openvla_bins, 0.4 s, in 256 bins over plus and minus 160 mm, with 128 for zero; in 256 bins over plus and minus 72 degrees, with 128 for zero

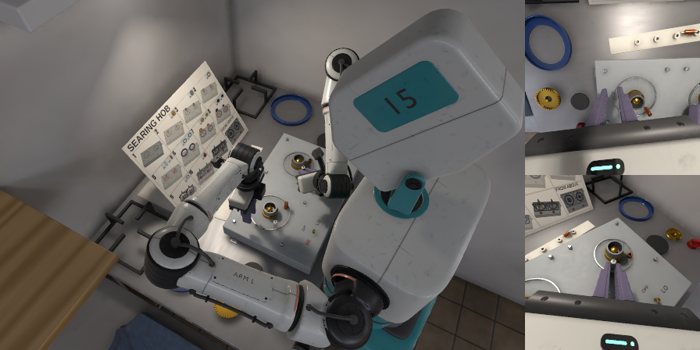R 134 -7 1180, -20 -14 97, 96 -23 17, 11. L -38 113 1053, 1 58 81, 36 -76 54, 23. Base. Camera 1032, -1 -58 -81

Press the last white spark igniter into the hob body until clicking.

128 128 126 128 128 128 0 128 128 128 128 128 128 45 128 128 128
